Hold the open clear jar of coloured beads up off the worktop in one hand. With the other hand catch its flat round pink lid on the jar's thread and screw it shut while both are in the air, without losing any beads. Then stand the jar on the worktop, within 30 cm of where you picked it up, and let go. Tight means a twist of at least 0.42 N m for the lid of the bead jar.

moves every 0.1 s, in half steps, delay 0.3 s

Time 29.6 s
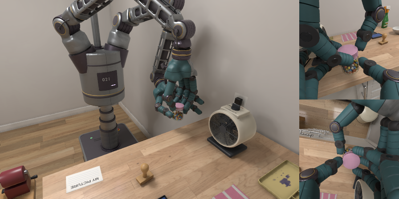C526 R535602443500600501576499565049t500467730i537522731m500544736r463523732e456465507 L535614446528523407404513475051t500542731i537375732m500462734r463376732e528484527

R494498505499584502500
R496496505499584502500e524526524
R496496505499586502500
R498496508501586502500
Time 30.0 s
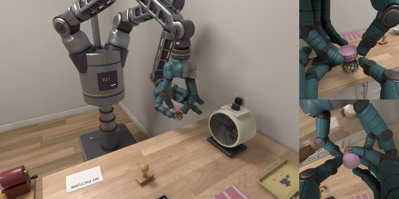C526 R535602444501600500600499503049t500467731i537521731m500544736r463523732e460466513 L535615446528523407404513475051t500542731i537375732m500462734r463376732e529484527

R496496507501586502500
R496496505501584502500m500469491e522532519
R499496504499584502500
R498498506501584502500
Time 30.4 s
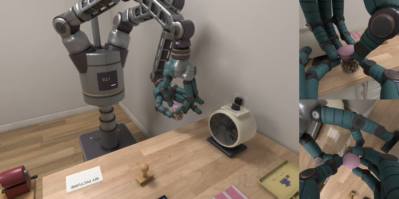C526 R535602445501600500588499452049t500467731i537521731m500544736r463523732e463467518 L535614446528523407404513475051t500542731i537375732m500462734r463376732e528484527

R501496504502586501500
R499496504502586501500e518534509
R499496504500586500500
R499496504500586500500
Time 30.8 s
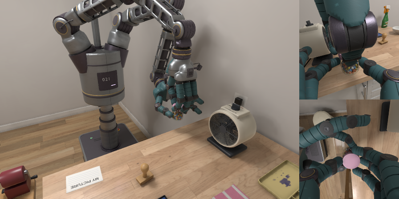C526 R535602445500600500545500411049t500467731i537521731m500544736r463523732e466471524 L535614446528523407404513475051t500542731i537375732m500463734r463376732e528484527

R499496504502574501500
R499496502502556501500
R500498500502542501500
R499498502502536501500e508528494
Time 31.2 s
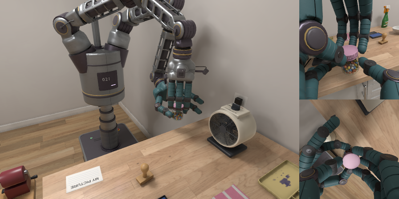C526 R536602446500600499478499403049t500467731i537521731m500544736r463523732e469474528 L535614446528523407404514475051t500542731i537375732m500463733r463376732e528483527

R498496501502536499500
R498496501501538498500
R498496501501540498500
R498496501500540500500
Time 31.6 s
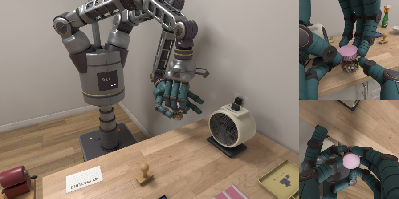C526 R537603445499600500449499414049t500467731i537521731m500544736r463523732e471478529 L535615446528523407404514475051t500542731i537375732m500462734r463376732e528484527

R498496501502540501500
R498496501502540499500
R496496501502536499500 Lt500477493i500501500m500539485
R496496501501526498500e505518497
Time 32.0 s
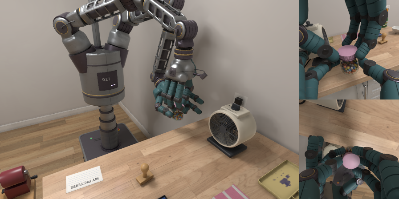C526 R537602445499600499428499431049t500466731i537520731m500544735r463523732e472479530 L535614446527523407404514476051t500541730i537375732m500462734r463376732e528483527

R496496501501518498500
R498496501500498500500 L498496501500500500500
R496496501
hold
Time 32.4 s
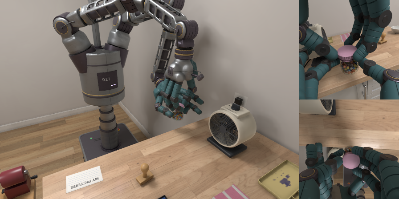C526 R538602445499600499415499447049t500466731i537520731m500544735r463523732e472481530 L535614446526523406404514477051t500541730i537376732m500461735r463376732e528483527

hold
hold
Rt500517495i500501500m500478494r500499500
Rt500507498m500488498
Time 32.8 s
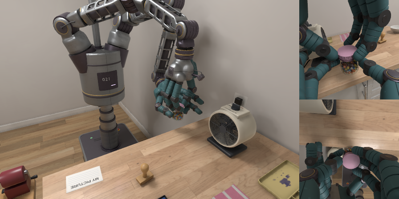C526 R538603445499600499417499444049t500466731i537520731m500544735r463522732e473482531 L535615446525524406404515478051t500541730i537376732m500461734r463376732e528483527

Rt500499500m500500501r500501500
Ri500501500m500501500
Rt500499500i500502500m500502500r500502500
Rt500498499i500503500m500502499r500503500
